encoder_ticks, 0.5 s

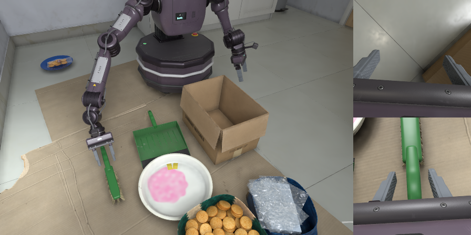R joints 48 53 -74 28 -25 21 -110, 590 -617 68, 62 0 -79, 1 -100 0, 55. L joints 10 24 -29 122 17 -110 56, 464 199 235, 31 22 -93, 66 -75 4, 110. Torso joints 49. Camera 1271 -589 888, -67 31 -68, 43 90 0
2597,2652,1210,2365,1765,2287,802,55,2165,2327,1718,3433,2239,795,2684,110,49

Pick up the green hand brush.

2594,2657,1214,2376,1766,2278,805,15,2165,2327,1718,3433,2239,795,2684,110,49
